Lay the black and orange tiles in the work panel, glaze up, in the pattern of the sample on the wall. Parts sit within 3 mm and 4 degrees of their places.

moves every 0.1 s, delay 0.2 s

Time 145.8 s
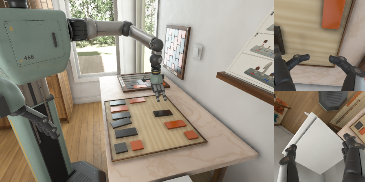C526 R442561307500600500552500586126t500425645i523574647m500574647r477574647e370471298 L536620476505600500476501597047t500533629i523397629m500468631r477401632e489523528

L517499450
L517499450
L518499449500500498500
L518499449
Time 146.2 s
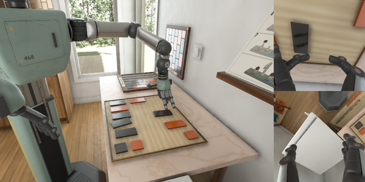C526 R442561307500600500552500586126t500425645i523574647m500574647r477574647e370471298 L544620454507600501476501597047t500533629i523397629m500468631r477401632e501524509

L517499450500500498500e517500449
L518499449500500498500
L518499450501500498500
L518502450
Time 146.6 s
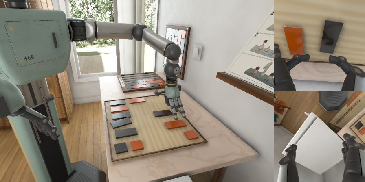C526 R442561307500600500552500586126t500425645i523574647m500574647r477574647e369471298 L553620432509600502476501597047t500533629i523397629m500468631r477401632e508525488

L517505452500500498500
L515508455500500498500
L514509460
L512510466
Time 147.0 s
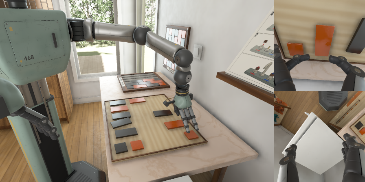C526 R442561307500600500552500586126t500425645i523574647m500574647r477574647e369471298 L561623411511599503476500597047t500533629i523397629m500468631r477401632e509528462

L509509475501500498500
L506507481
L504503488
L502500494
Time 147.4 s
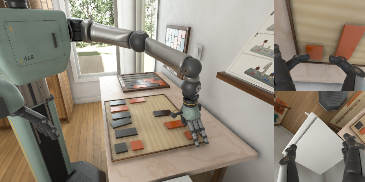C526 R441561307500600500552500586126t500425645i523574647m500574647r477574647e369471298 L566627398512599504476499597047t500533629i523397629m500468631r477401632e503532441

L500499500
hold
hold
L498499502
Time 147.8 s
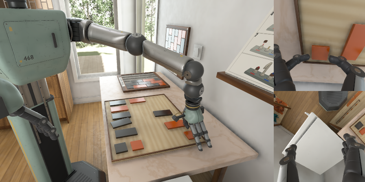C526 R441561307500600500552500586126t500425645i523574647m500574647r477574647e369471298 L567627396513599504476500597047t500533629i523397629m500468631r477401632e501533436

hold
hold
L498503503t500503503m500497503
L499507504
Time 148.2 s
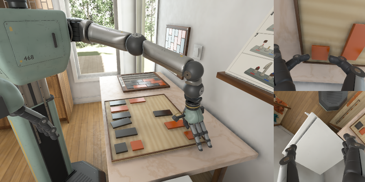C526 R441561307500600500552500586126t500425645i523574647m500574647r477574647e369471298 L567627396513599504476500597047t500533629i523397629m500468631r477401632e501533436

L500508504t500503503m500498503
L500505503t500501502
L498503503
L497502503
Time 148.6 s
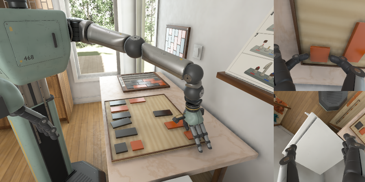C526 R441561307500600500552500586126t500425645i523574647m500574647r477574647e369471298 L568631397513599504476500597053t500536632i523397629m500465634r477401632e499536432

L498500503499500499500
hold
L498500503500500500500
hold
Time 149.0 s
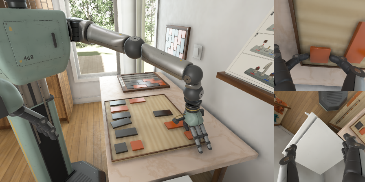C526 R441561307500600500552500586126t500425645i523574647m500574647r477574647e369471298 L568631397514599503476500597053t500536632i523397629m500465634r477401632e500536434

hold
L497499502t500498498m500502498r500497497
Lt500494497m500505497
L497498503t500491497m500508497
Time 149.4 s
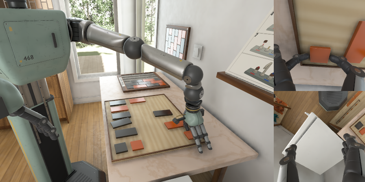C526 R441561307500600500552500586126t500425645i523574647m500574647r477574647e369471298 L568631397513599504476500597052t500536632i523397629m500466634r477401632e499536432

Lt500498500m500501500
Lt500499500i500503502m500505499r500497498
Li500505504m500504499r500499499
Li500506505
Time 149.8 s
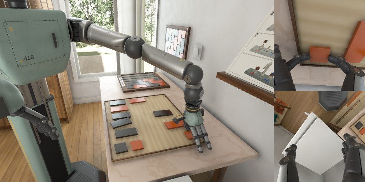C526 R441561307500600500552500586126t500425645i523574647m500574647r477574647e369471298 L568631397513599503476500597045t500532630i523398629m500469632r477401633e500536433

Lm500503498r500502501
Lt500496497i500504503m500505497r500504503
Li500504503r500505504
Lt500496498
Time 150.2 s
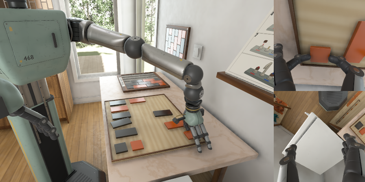C526 R441561307500600500552500586126t500425645i523574647m500574647r477574647e369471298 L568631397513599503476500597043t500532630i523403634m500471631r477402633e500536433

L497498502t500495499m500506499r500503502
L497493502t500494499i500502502m500507499r500503502
L497486502t500494498i500503502m500508498r500503502
L497478504t500494498i500504503m500510497r500503502
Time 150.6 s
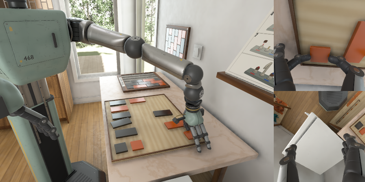C526 R441561307500600500552500586126t500425645i523574647m500574647r477574647e369471298 L568630397513599503476500597042t500531629i523406636m500471631r477407636e500535434

L496473507t500493498i500503502m500511496r500504502
L492475514i500503502m500512496r500504503
L489481520t500492497i500503502m500513495r500504502e512484536
L486490526i500503502m500514495r500504502
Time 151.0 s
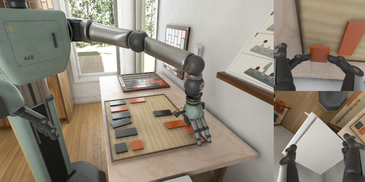C526 R441561307500600500552500586126t500425645i523574647m500574647r477574647e369471298 L566620399514599503476500597042t500531630i523410639m500471631r477411639e505528445

L483496531t500491496i500503502m500514494r500504502
L480500537500500500500t500490496i500503502m500515494r500504502
L479499541
L476499545t500489496i500503501m500517493r500504502
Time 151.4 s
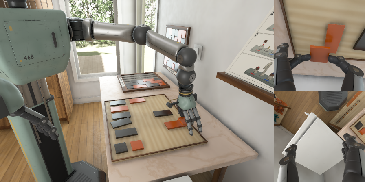C526 R441561307500600500552500586126t500425645i523574647m500574647r477574647e369471298 L560618412514599503476500597042t500531630i523413641m500471631r477415641e509525466

L475499546499501500500i500502501m500518492r500504502
L474500547i500503501r500504502
L474500547i500504502r500503502e489497547
L475499547
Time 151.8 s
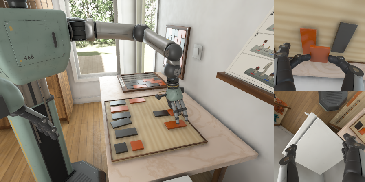C526 R441561307500600500552500586126t500425645i523574647m500574647r477574647e369471298 L549618431514599502477501597042t500531630i523416642m500471631r477419643e507525491

L475499546i500504502r500502501
L474500547
L475499547
L475499547
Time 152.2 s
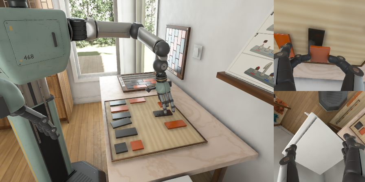C526 R442561307500600500552500586126t500425645i523574647m500574647r477574647e369470298 L538618452514599502477501597042t500531630i523421645m500471631r477422645e499524512

L475499547500500500500
L474500547
L473500548
L474499547
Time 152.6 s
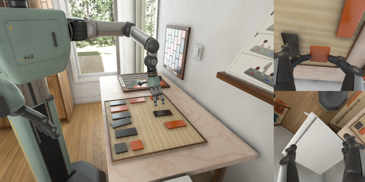C526 R442561307500600500552500586126t500425645i523574647m500574647r477574647e370470298 L527618472514599502477501597042t500531630i523421645m500471631r477422645e485523531

L474499548
L474499548e453496531
L474500548e451497528
L474499546499499500500e449497525
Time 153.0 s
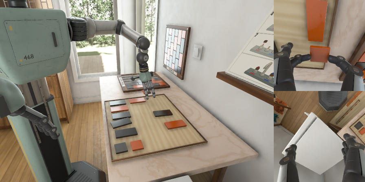C526 R442561307500600500552500586126t500425645i523574647m500574647r477574647e370471298 L516618493514599502477501597042t500531630i523421645m500471631r477422645e467521546

L475499546
L474500547
L474499547
L474499547e450494509
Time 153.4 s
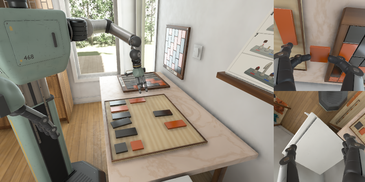C526 R442561307500600500552500586126t500425645i523574647m500574647r477574647e370471298 L506619513514599501476502597042t500531630i523421645m500471631r477422645e444519556

L475499546e454496505
L474501546e458495502
L474502547e460493500
L475503544e468495498
